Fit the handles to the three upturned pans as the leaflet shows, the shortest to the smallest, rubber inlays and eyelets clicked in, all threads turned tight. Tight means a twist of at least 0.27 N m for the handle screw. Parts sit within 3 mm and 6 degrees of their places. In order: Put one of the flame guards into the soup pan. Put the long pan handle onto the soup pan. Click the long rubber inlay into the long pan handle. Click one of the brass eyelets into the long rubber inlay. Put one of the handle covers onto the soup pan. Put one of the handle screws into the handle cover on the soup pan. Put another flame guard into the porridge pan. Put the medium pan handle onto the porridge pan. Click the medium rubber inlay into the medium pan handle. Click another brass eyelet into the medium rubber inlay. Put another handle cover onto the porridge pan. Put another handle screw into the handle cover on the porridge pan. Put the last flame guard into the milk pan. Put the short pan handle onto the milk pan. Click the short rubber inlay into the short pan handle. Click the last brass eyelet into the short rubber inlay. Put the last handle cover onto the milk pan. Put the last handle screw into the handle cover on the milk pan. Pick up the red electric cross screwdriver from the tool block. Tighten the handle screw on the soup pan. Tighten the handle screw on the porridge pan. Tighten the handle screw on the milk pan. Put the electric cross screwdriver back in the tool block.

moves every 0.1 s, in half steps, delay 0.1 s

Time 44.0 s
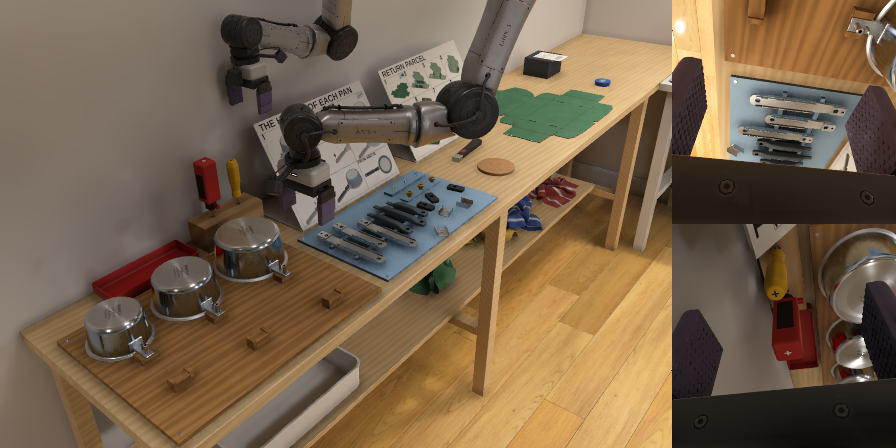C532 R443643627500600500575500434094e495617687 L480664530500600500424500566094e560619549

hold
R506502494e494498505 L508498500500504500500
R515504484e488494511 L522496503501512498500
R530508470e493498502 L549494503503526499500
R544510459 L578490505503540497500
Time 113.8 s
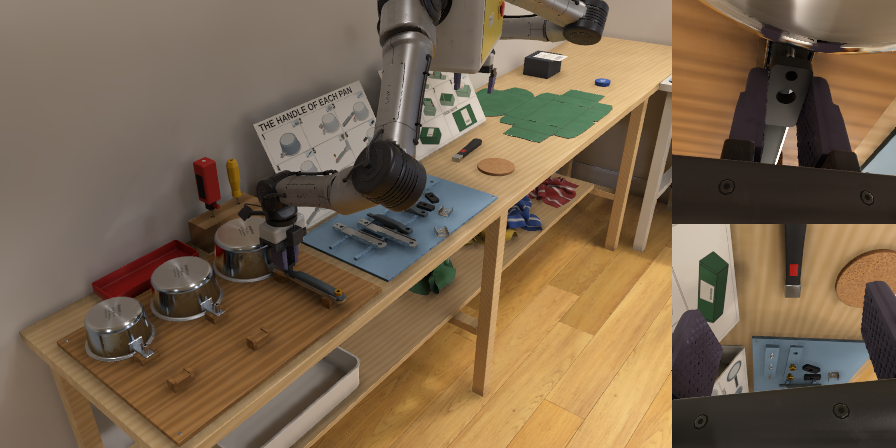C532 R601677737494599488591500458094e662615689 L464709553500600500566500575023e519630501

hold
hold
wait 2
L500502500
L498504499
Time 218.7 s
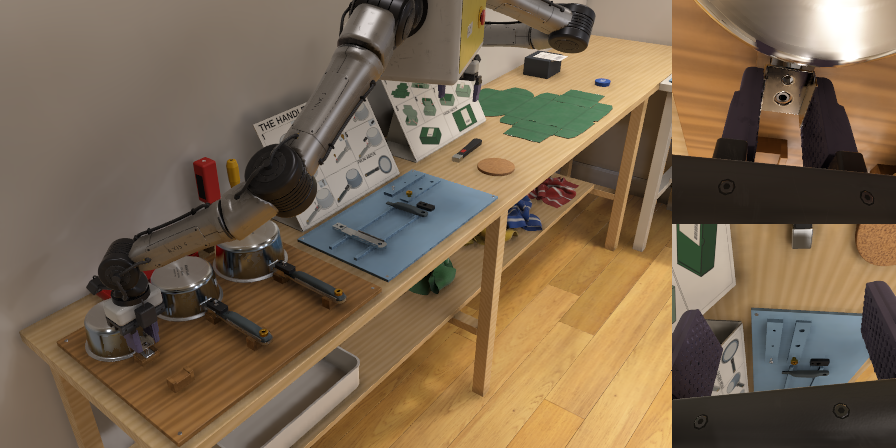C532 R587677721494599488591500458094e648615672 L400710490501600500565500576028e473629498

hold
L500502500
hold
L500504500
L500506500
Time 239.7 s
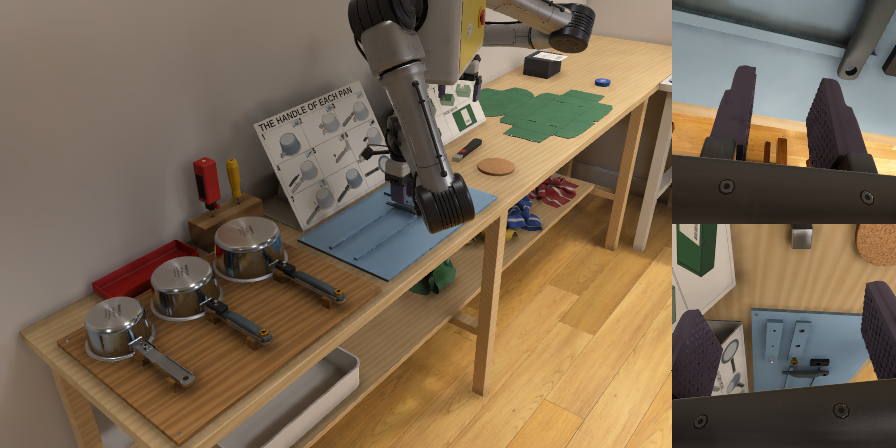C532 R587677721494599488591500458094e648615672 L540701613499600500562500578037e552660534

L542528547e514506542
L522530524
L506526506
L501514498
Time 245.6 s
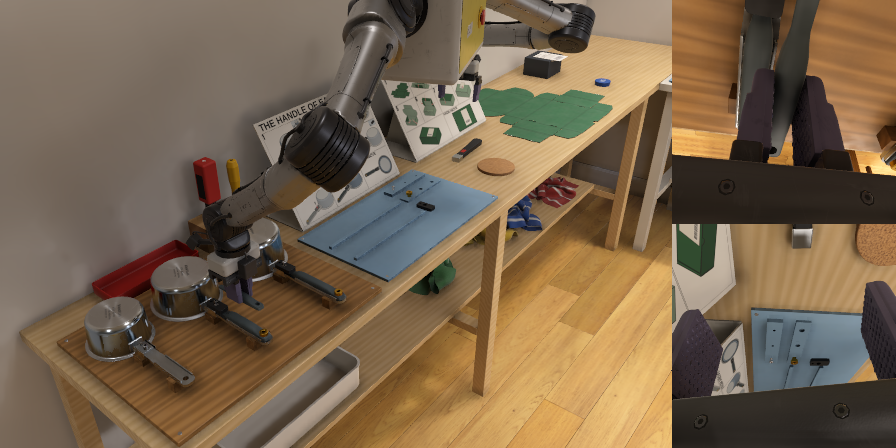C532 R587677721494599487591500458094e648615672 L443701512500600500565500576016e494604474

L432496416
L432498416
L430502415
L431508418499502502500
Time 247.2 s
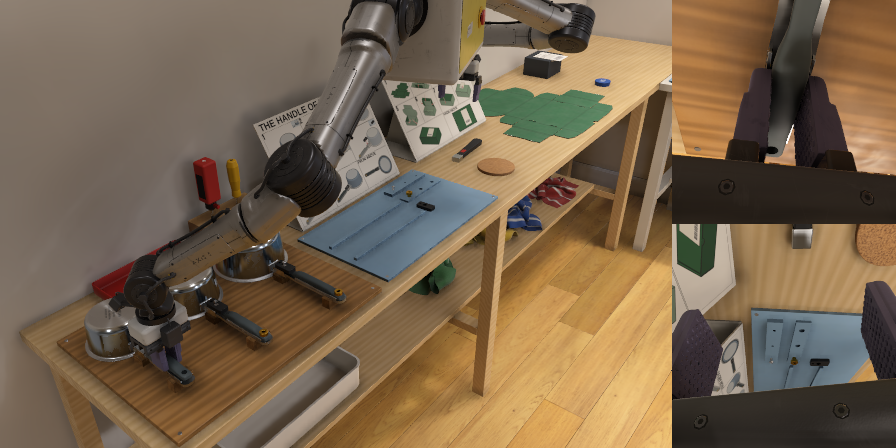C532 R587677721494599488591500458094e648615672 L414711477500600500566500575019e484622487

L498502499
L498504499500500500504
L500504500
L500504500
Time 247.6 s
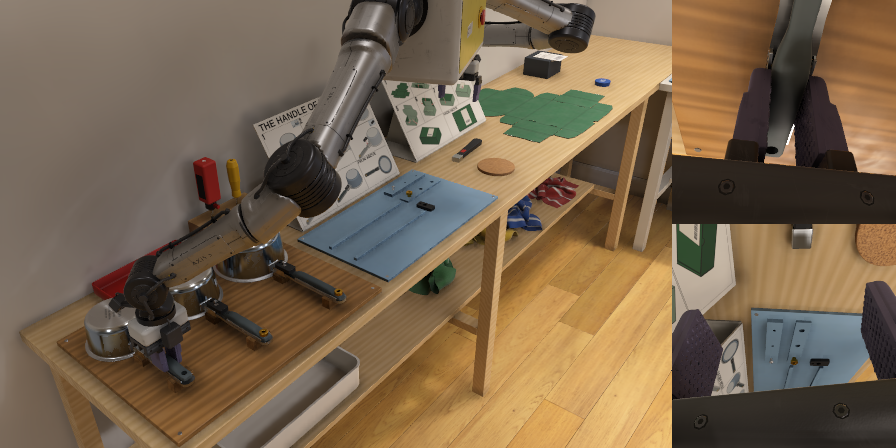C532 R587677721494599488591500458094e648615672 L414711477500600500566500575020e483623487

L500504500
hold
hold
L500500500500500500510
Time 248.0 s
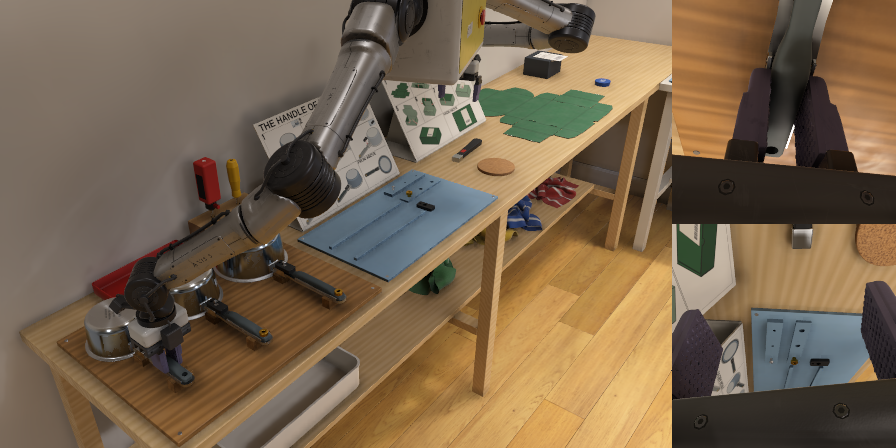C532 R587677721494599488591500458094e648615672 L414712477500600500566500575020e483623488

L500500500500500500506
hold
L500492500
L500484500
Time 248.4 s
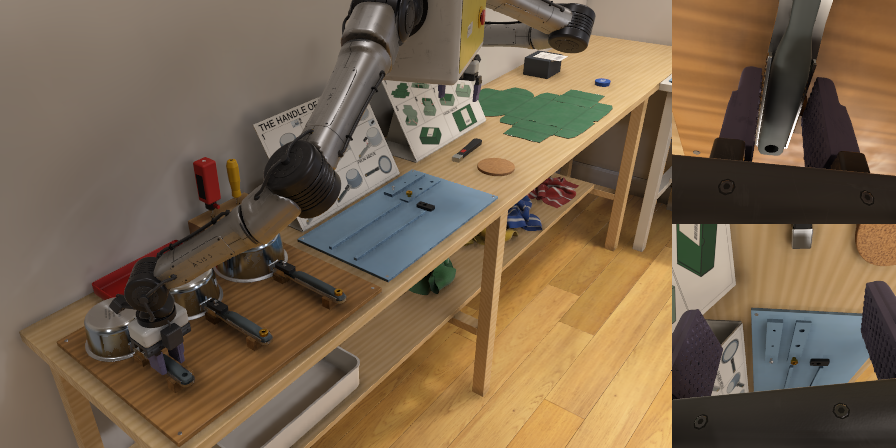C532 R587677721494599488591500458094e648615672 L414712477500600500566500575028e483623487

L500482500
L500486500
L500492500
hold
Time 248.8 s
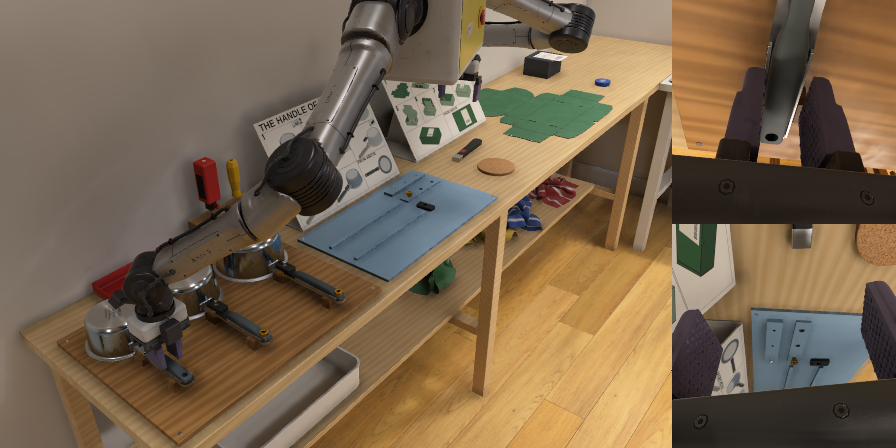C532 R587677721494599488591500458094e648615672 L414709477500600500566500575026e484621486

hold
L500500500500500500482
hold
hold
hold
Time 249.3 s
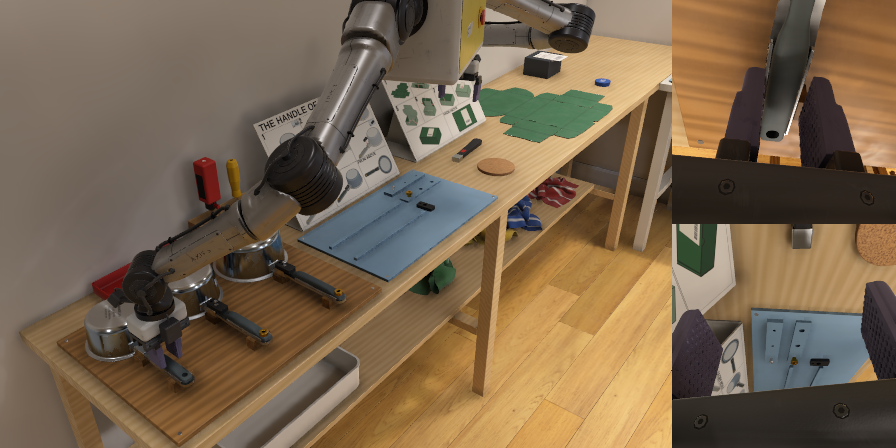C532 R587677721494599488591500458094e648615672 L414709477500600500566500575022e484621486

hold
hold
hold
L500504500
L502510501
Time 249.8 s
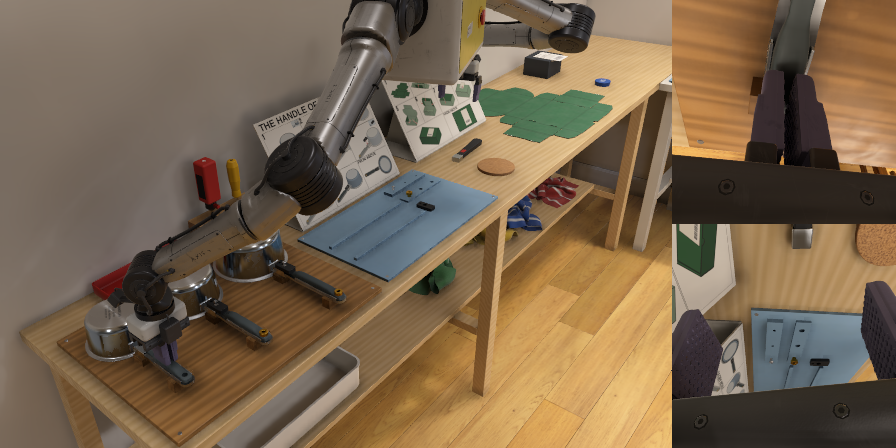C532 R587677721494599488591500458094e648615672 L414709477500600500566500575006e484621486

L503514503
L503514503
L505518506
L506522506
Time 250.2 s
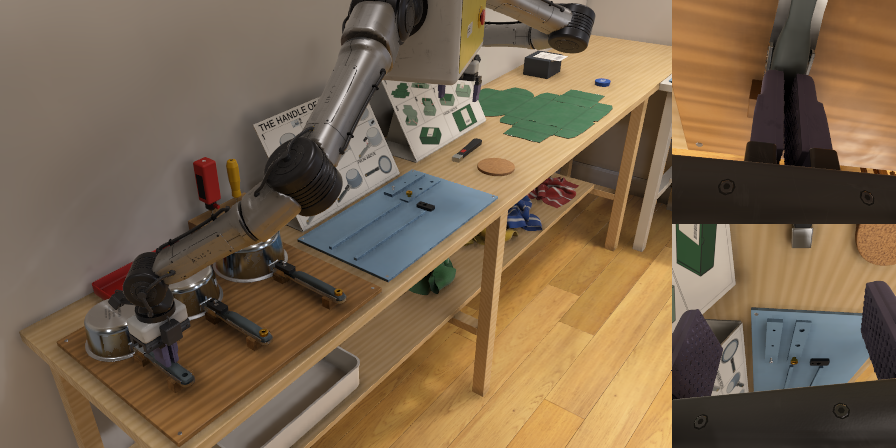C532 R586677721494599487591500458094e648615672 L414710477500600500566500575006e484622486

hold
L506522506
L508522507502500501500
hold
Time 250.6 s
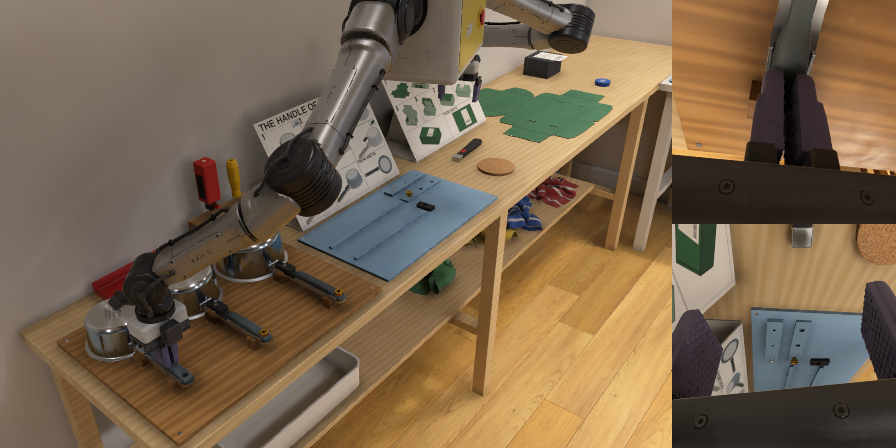C532 R586678720494599487591500458094e648615672 L414710477500600499566500576006e484622486

hold
hold
L503510503
L501496503502500501526
L501484503
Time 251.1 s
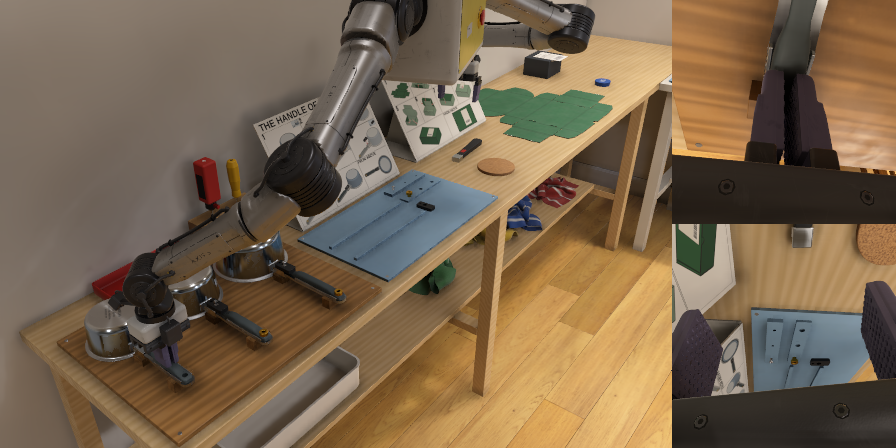C532 R586678721494599488591500458094e648615672 L414710477500600500566500576006e484622486

L505474506
L519472527
L542478555
L560486575
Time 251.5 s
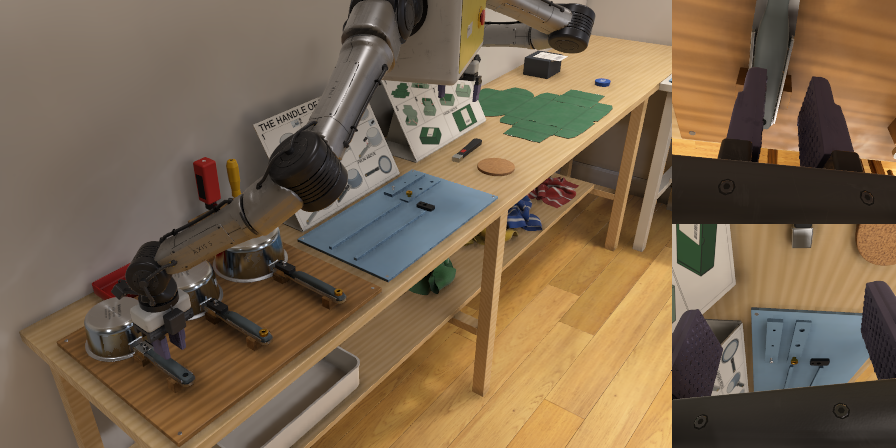C532 R586677721494599487591500458094e648615672 L417705481500600500565500576029e486617483

L566492583
L568496586
L567498588
L569498588
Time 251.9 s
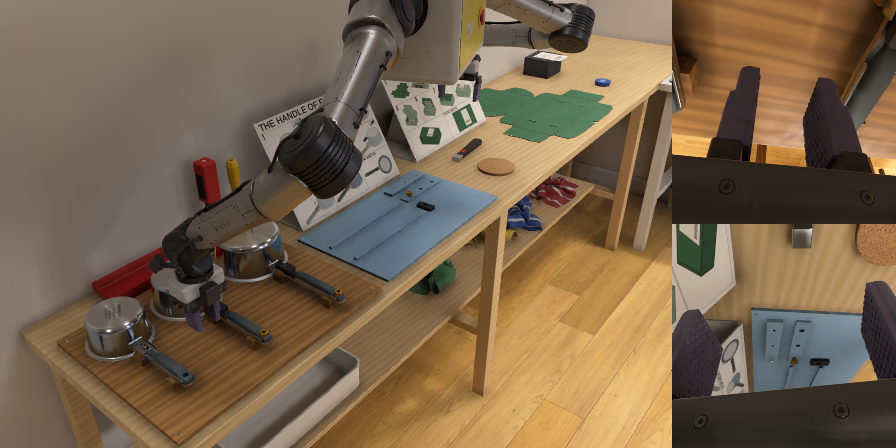C532 R587677721494599488591500458094e648615672 L432703501500600500565500576032e492607476

L569500588
L569500587
L569500587
L567500588
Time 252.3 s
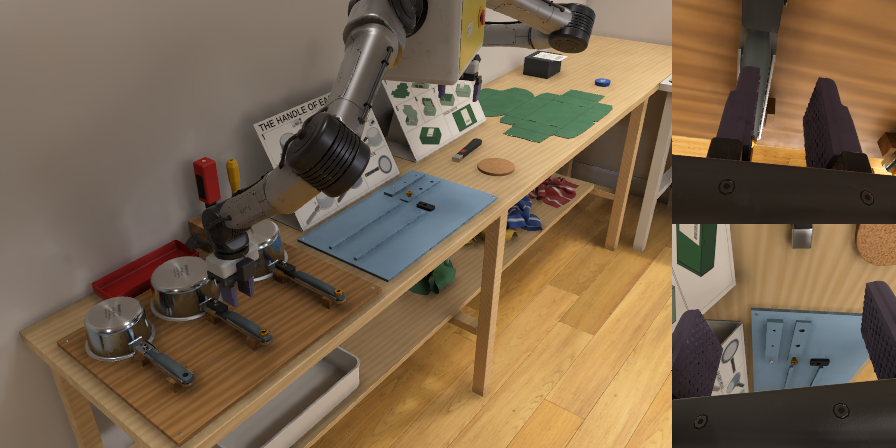C532 R587677721494599488591500458094e648615672 L445703517499600500565500576032e495607475

L567500588
L567500588
L568500586
L568500586
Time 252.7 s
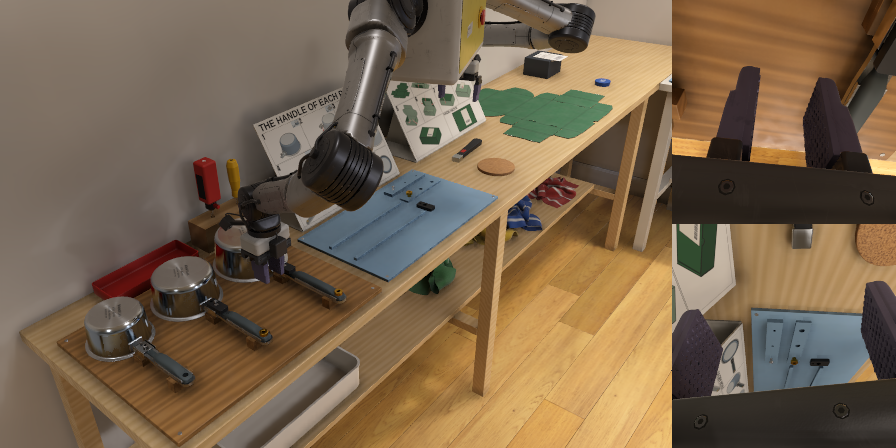C532 R587677721494599488591500458094e648615672 L461703538500600500565500576032e501618478

L568500586
L567500588
L567500588
L567500588
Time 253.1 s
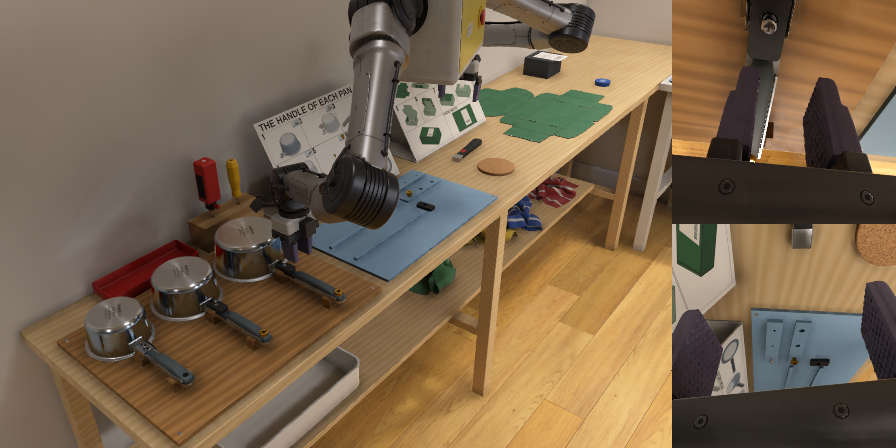C532 R587677721494599488591500458094e648615672 L474703554500600500565500576032e507628483

L568500586
L568500586
L568500586
L568500586
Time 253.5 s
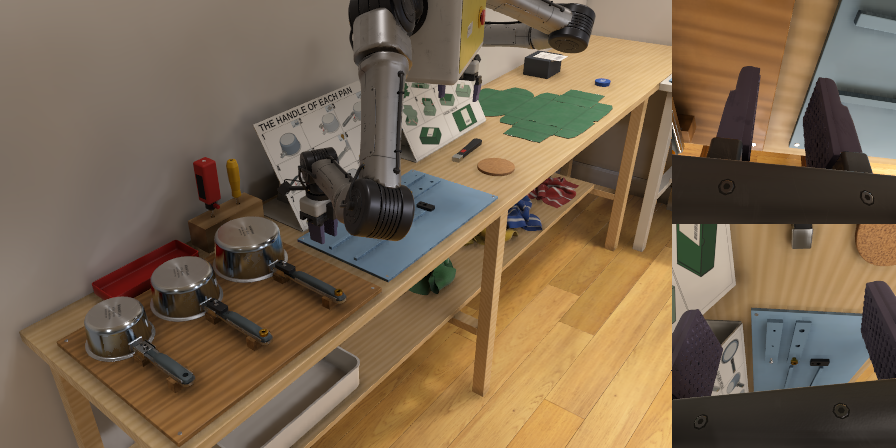C532 R587677721494599488591500458094e648615672 L488703572500600500565500576032e514643494

L568500586
L568500586
L569500587
L568500586
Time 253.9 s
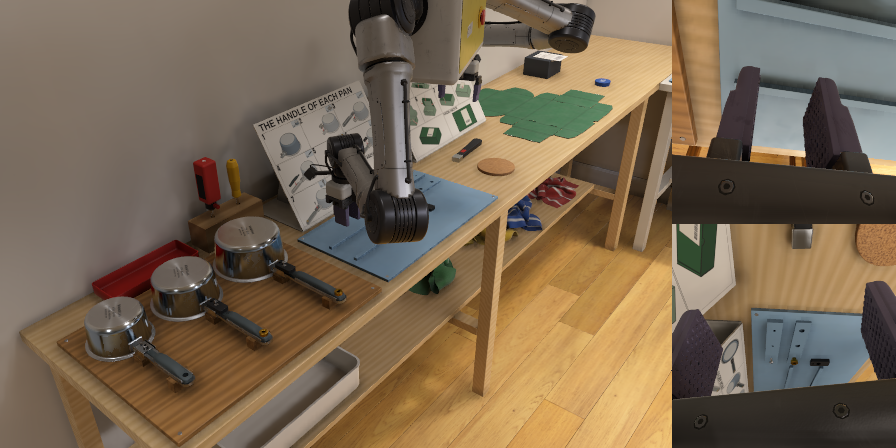C532 R587677721494599488591500458094e648615672 L504703593500600500565500576032e525657514

L567498588
L567498588
L568498586
L568500586
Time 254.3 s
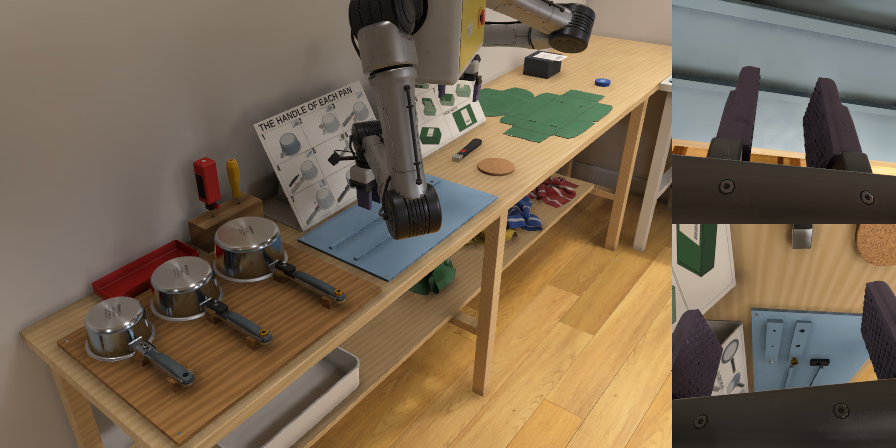C532 R587677721494599488591500458094e648615672 L516702609500600500565500576032e532663527

L568500586
L568500586e533510583
L568502586e531506583
L568506586e533502582
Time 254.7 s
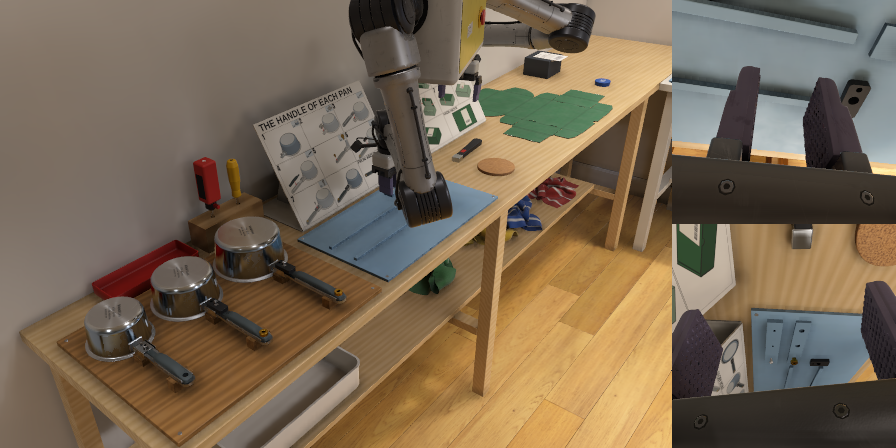C532 R587677721494599488591500458094e648615672 L531702627500600500565500576032e541666545

L564510583e533496577
L554518567501502498500
L539528550
L519532525500500500500
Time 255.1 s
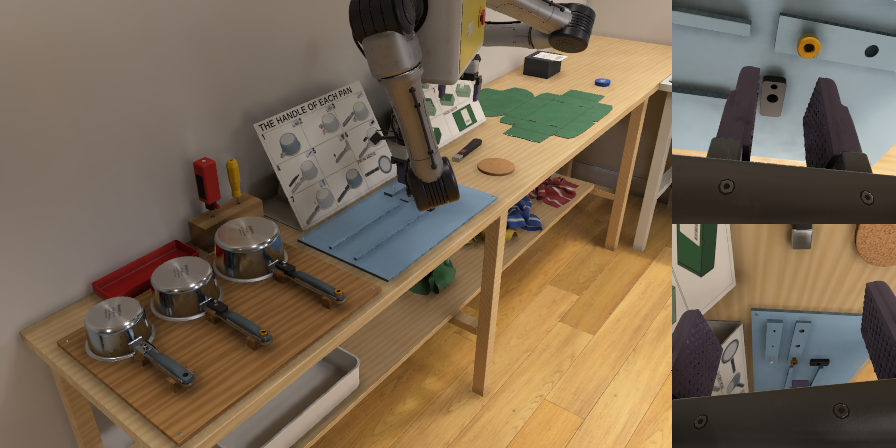C532 R587677721494599488591500458094e648615672 L543705643500600500566500575032e547666561

L506526508
L501514498
L501506498
hold
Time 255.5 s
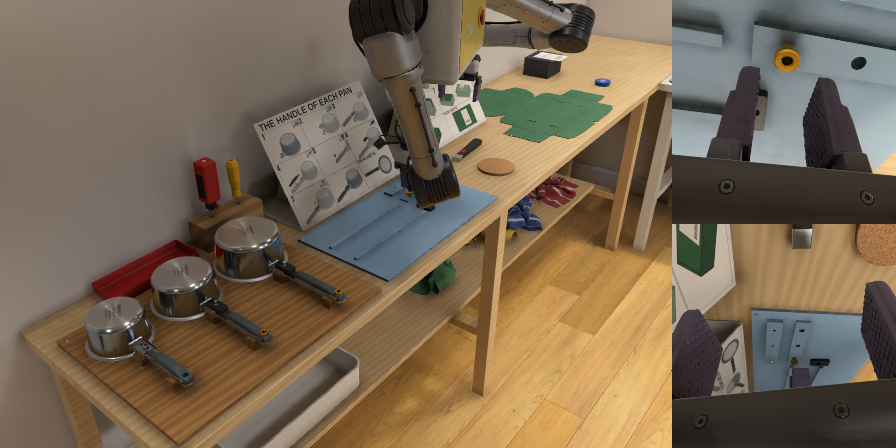C532 R586677721494599488591500458094e648615672 L545710645500600500566500575032e548665564

L500500500
L498502499
L500512500
L500522500
L500528500
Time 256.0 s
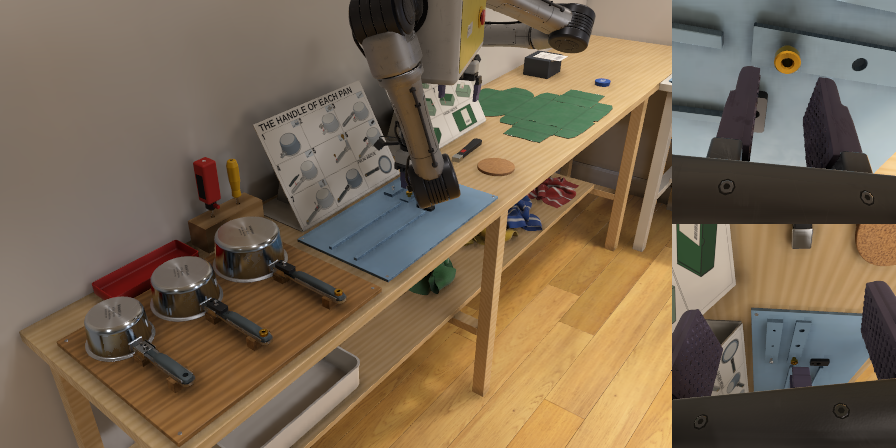C532 R587677721494599488591500458094e648615672 L545712645500600500566500575032e548665563

L500528500
L500522500
L500514500
hold
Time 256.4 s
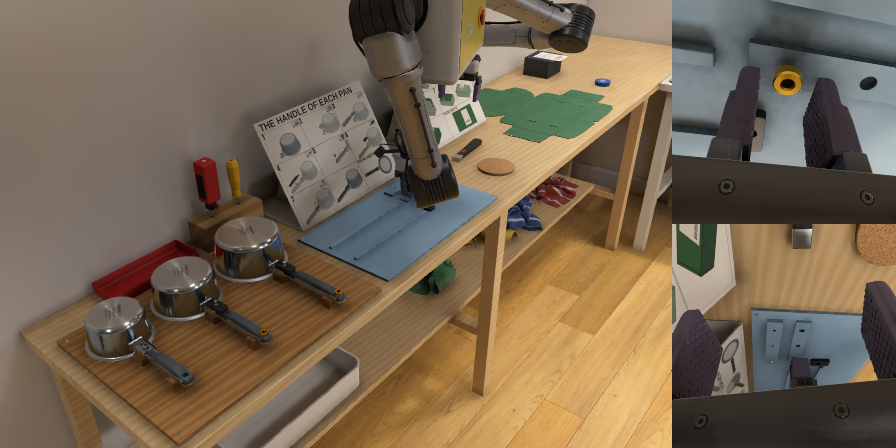C532 R587677721494599488591500458094e648615672 L545717645500600500566500575032e547666564

hold
hold
L500500500500500500468
hold
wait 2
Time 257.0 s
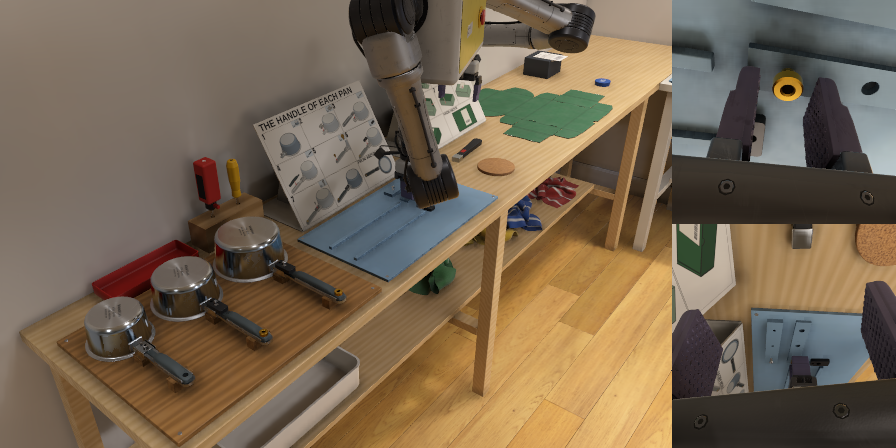C532 R587677721494599488591500458094e648615672 L545717645500600500566500575032e547666564

hold
hold
hold
hold
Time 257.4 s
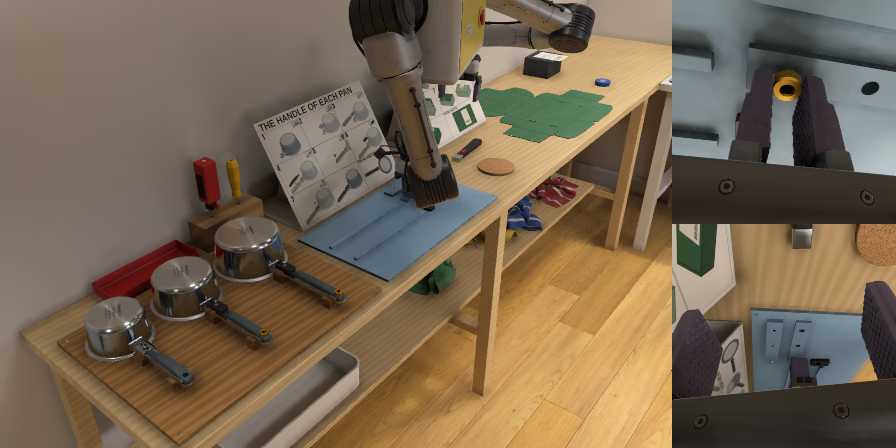C532 R587677721494599488591500458094e648615672 L545717645500600500566500575017e547666564

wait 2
L500484500
L500466500
L493454489
L483450474
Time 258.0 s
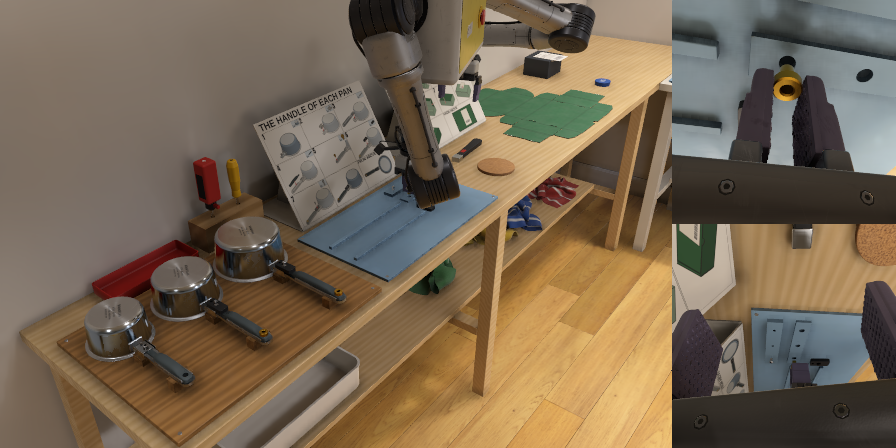C532 R587677721494599488591500458094e648615672 L545713645500600500566500575017e548665563

L464458447e481506452
L448470423
L438484410
L439490406
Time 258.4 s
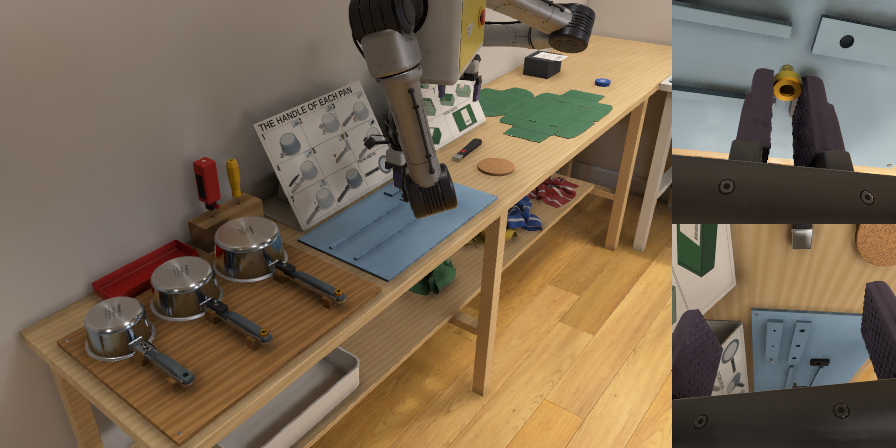C532 R586677721494599488591500458094e648615672 L536705633500600501566500575017e545666554

L439494408
L437496407
L437496407
L439496408e456476411
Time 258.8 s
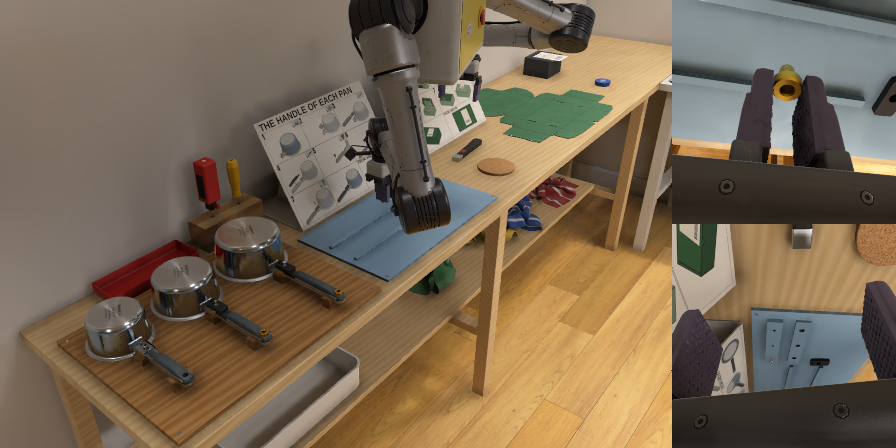C532 R587677721494599487591500458094e648615672 L522703611500600500566500575017e536663530

L438496410
L436496409
L439494408
L439494408
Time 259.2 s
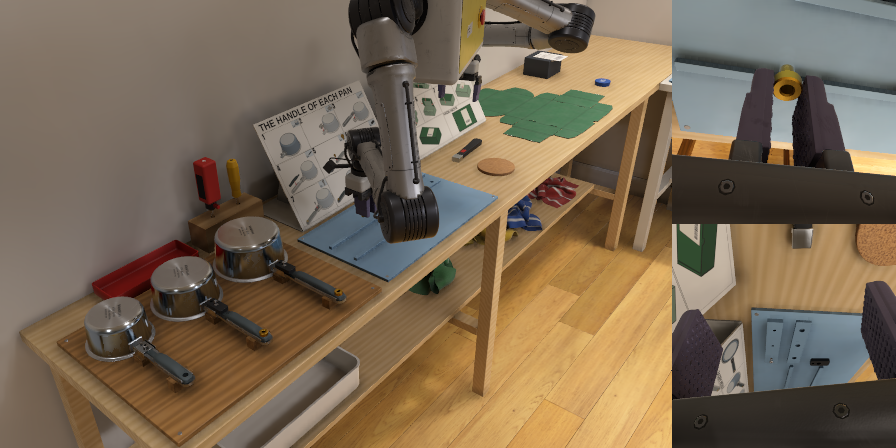C532 R587677721494599487591500458094e648615672 L509702591500600500566500575017e527656511

L437496407
L439496408
L439496408
L439494408
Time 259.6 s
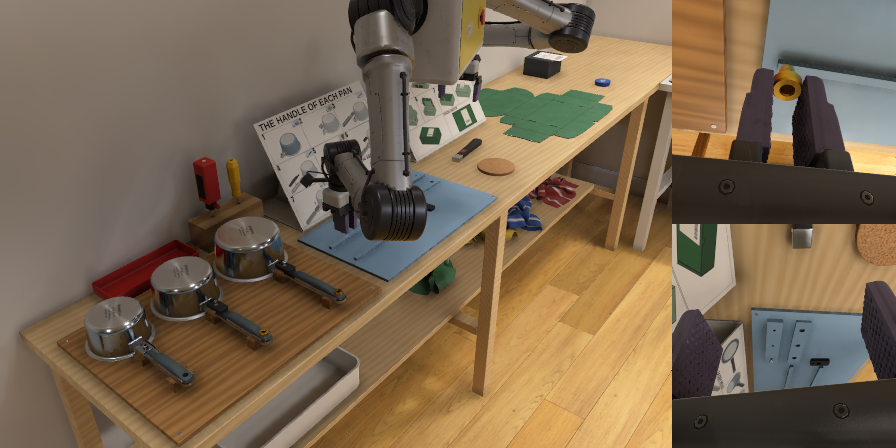C532 R587677721494599487591500458094e648615672 L497701574500600500566500575017e521647498

L439494408
L439494408
L438496410
L437496407
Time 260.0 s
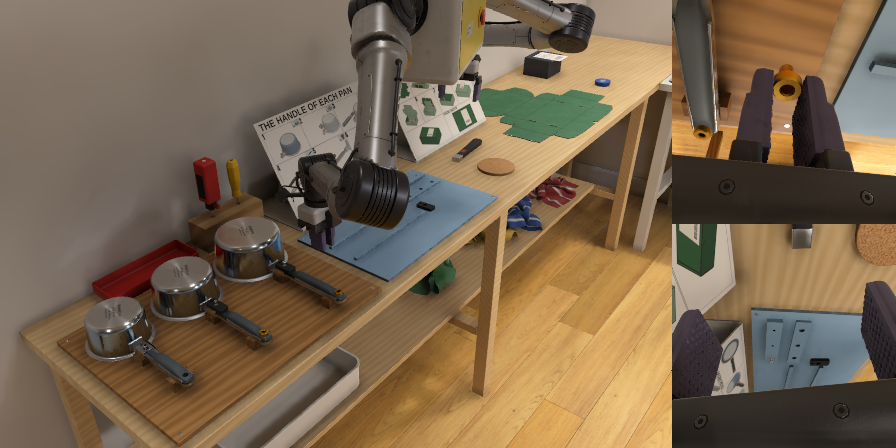C532 R587677721494599487591500458094e648615672 L484700554500600500566500575017e511629483

L437494407
L437494407
L439496408
L439496408
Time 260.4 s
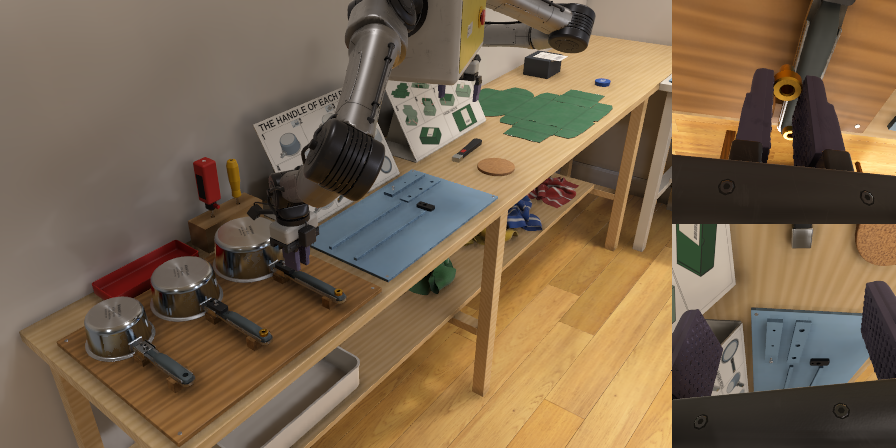C532 R587677721494599487591500458094e648615672 L471699535500600500566500575017e501609474

L439494408
L438494410
L438494410
L439494408
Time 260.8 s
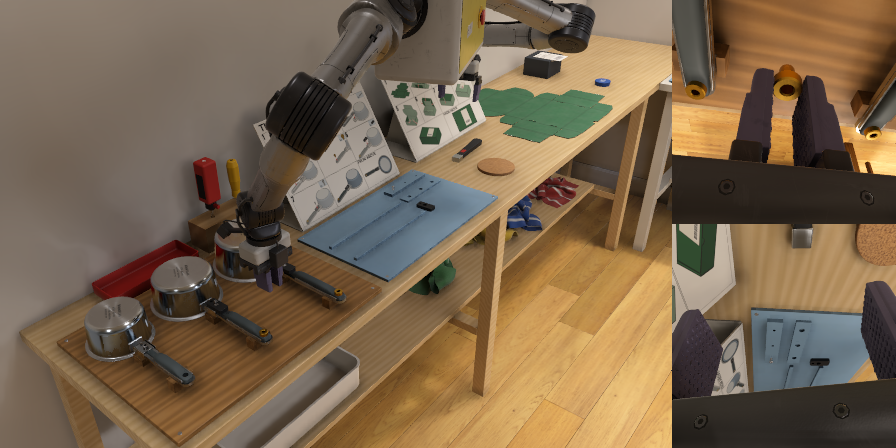C532 R587677721494599487591500458094e648615672 L456698513500600500566500575017e486586473

L439494408
L439496406
L439496408
L439496408
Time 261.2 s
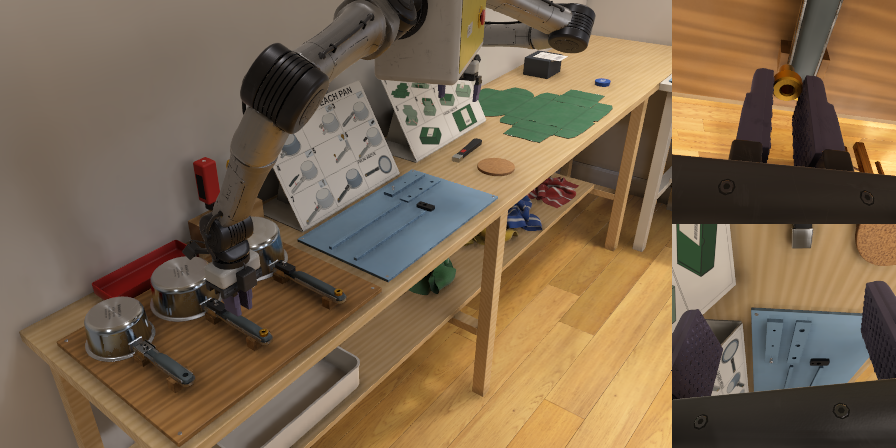C532 R587677721494599488591500458094e648615672 L443697493500600500566500575017e480580475

L437498407
L439500408498500499500
L445508416
L453518429
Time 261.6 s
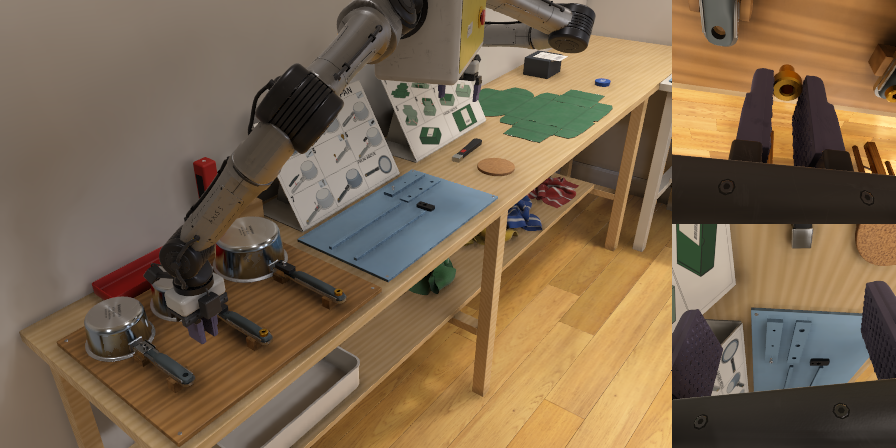C532 R587677721494599488591500458094e648615672 L432696476500600500566500575017e485587473

L470530455
L484536478
L496532492
L500522500
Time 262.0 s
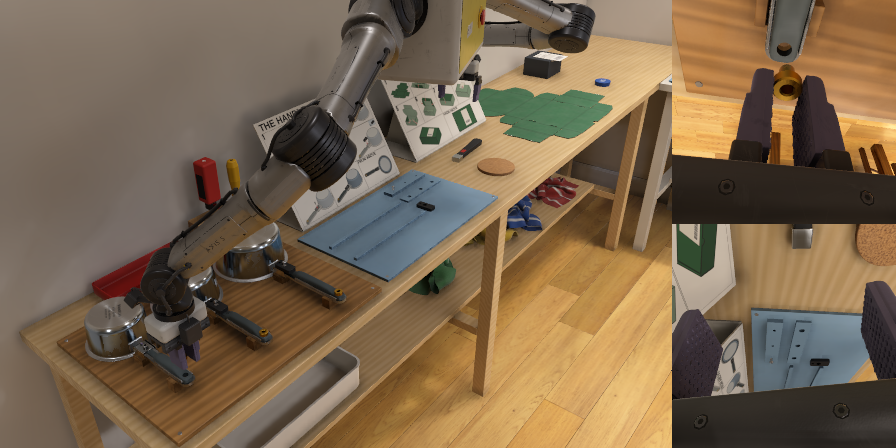C532 R587677721494599488591500458094e648615672 L426703467500600500566500575017e490607476

L500510500
hold
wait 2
L498504499
L498510499
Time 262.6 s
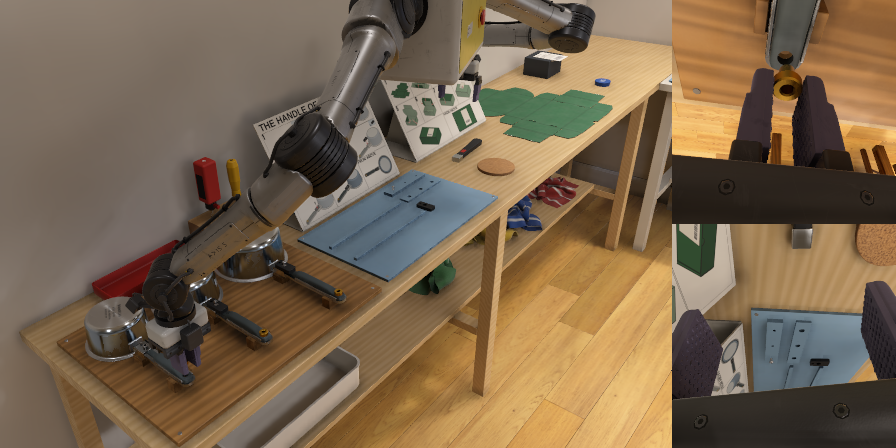C532 R587677721494599488591500458094e648615672 L426704467500600499566500575017e490608477

L498512499
L500512500
L500510500
L500508500
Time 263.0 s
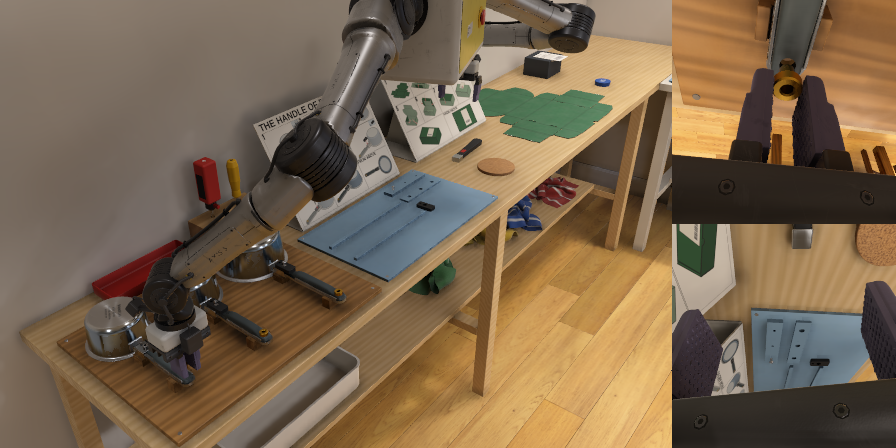C532 R587677721494599488591500458094e648615672 L426707467500600499566500575017e490611478

L500504500
L500504500
L500504500
L500506500
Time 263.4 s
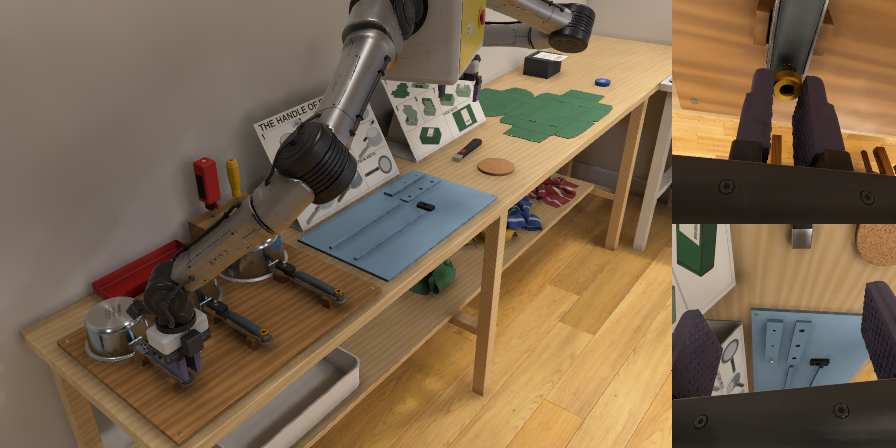C532 R587677721494599488591500458094e648615672 L426708467500600500566500575017e490612479

L500510500
L500498500
hold
hold
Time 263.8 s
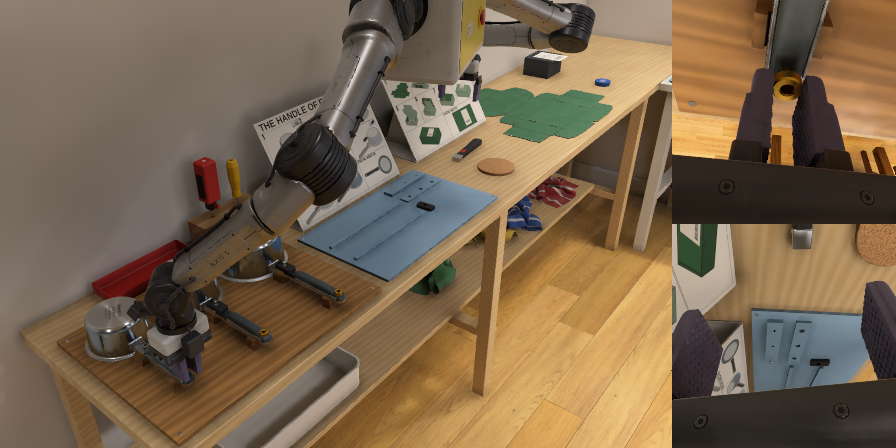C532 R587677721494599488591500458094e648615672 L426708467500600499566500575017e490612479

hold
hold
L500500500
hold
L502498501
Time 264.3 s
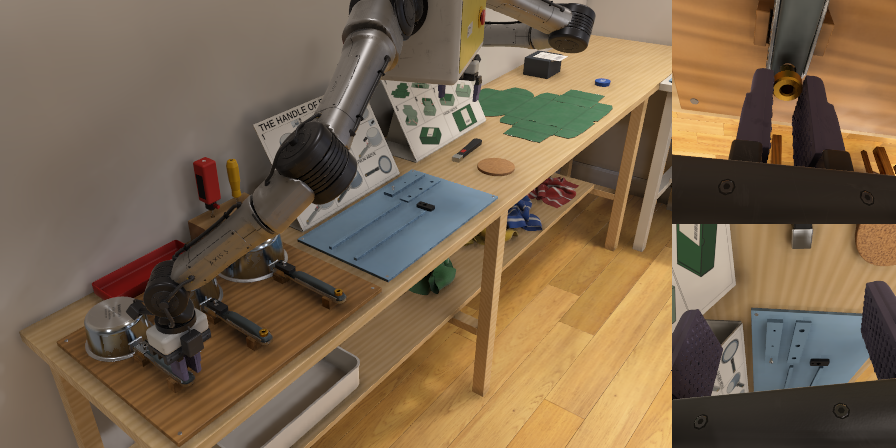C532 R587677721494599488591500458094e648615672 L426708467500600499566500575017e490612479

L503496499
hold
hold
L499502502
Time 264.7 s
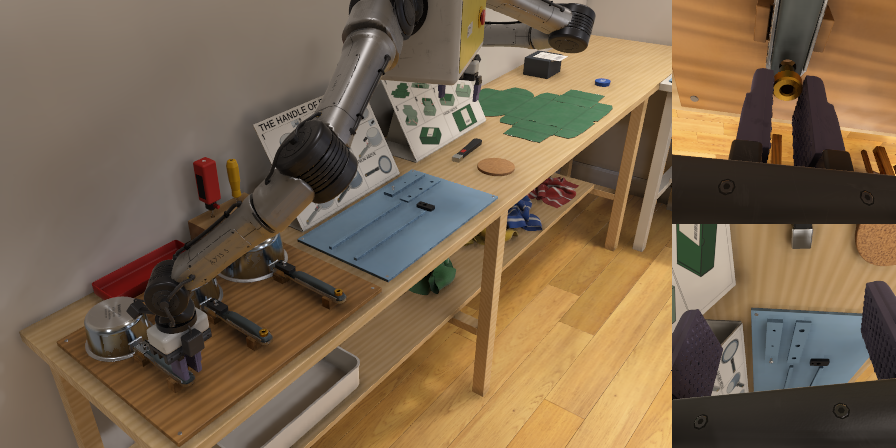C532 R587677721494599488591500458094e648615672 L426707467500600499566500575017e490611478

L499504502
L500506500
L501506498
L500508500
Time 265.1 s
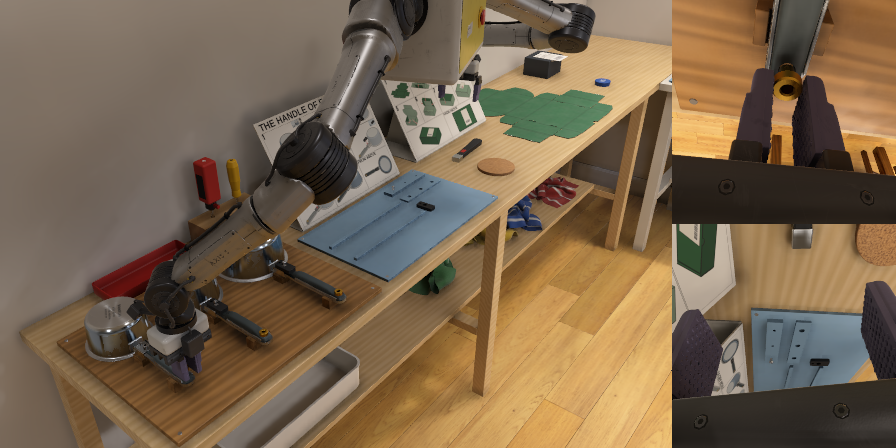C532 R587677721494599488591500458094e648615672 L426708467500600499566500575017e490612479

L500510500
L500512500
L500512500
L500510500
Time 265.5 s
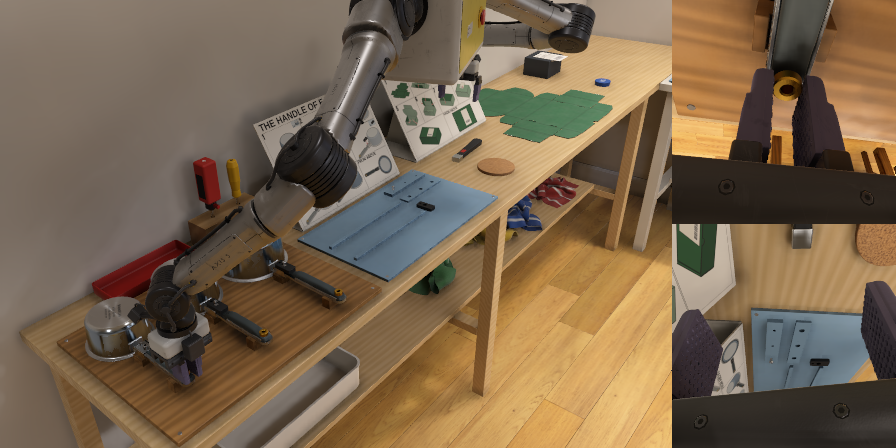C532 R587677721494599488591500458094e648615672 L426711467500600500566500575017e489615480

L500506500
L500500500
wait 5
L502504501
L503506503
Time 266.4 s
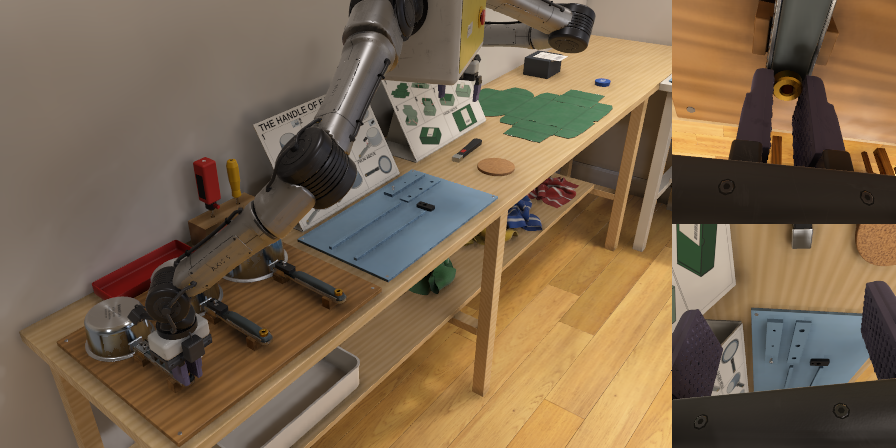C532 R587677721494599488591500458094e648615672 L426711467500600499566500575017e489615480

L503508503
L505512504
L505514504
hold
L507516504
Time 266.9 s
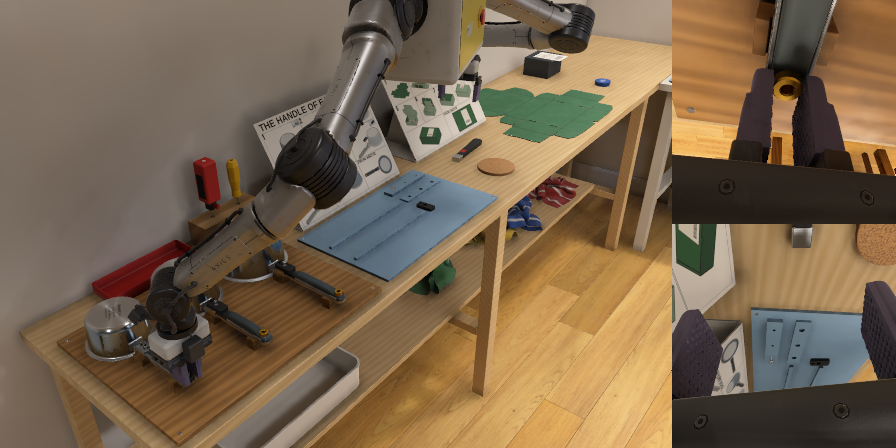C532 R586678721494599487591500458094e648615672 L426711467500600500566501575017e490615480

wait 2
L503508503
L502502501501500498510
L502502501501500498509
hold
